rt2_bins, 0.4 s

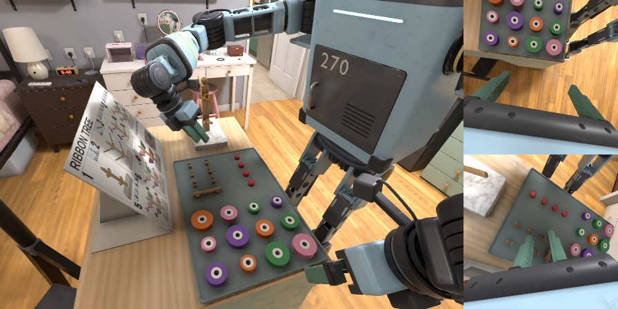R 450 -154 152, -50 16 -85, -43 81 40, 28. L 395 316 191, -9 -36 -93, -97 26 0, 110. Base. Camera 637 368 530, -39 -68 -62, -88 47 4

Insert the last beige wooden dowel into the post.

0 141 160 121 100 123 77 190 128 128 128 128 128 128 0 128 128 128
